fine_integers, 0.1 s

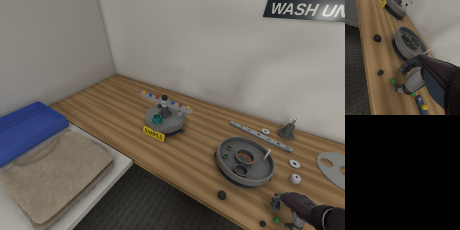R 423 -139 46, 0 0 -100, 77 64 0, 33, tips 12 16 104, 20 62 105, 5 62 105, -8 34 56, -18 33 50. Base. Camera 124 42 546, 66 41 -63, 52 -85 0
42343,-13890,4589,-13306,-28440,-3,3301,1206,1633,10425,2015,6202,10500,522,6186,10533,-845,3371,5573,-1807,3308,5008,0,0,0

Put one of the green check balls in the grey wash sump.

42322,-13886,3929,-13314,-28428,-8,3288,1219,1620,10426,2020,6219,10503,517,6151,10545,-846,3372,5578,-1739,3324,4973,-3,-17,0
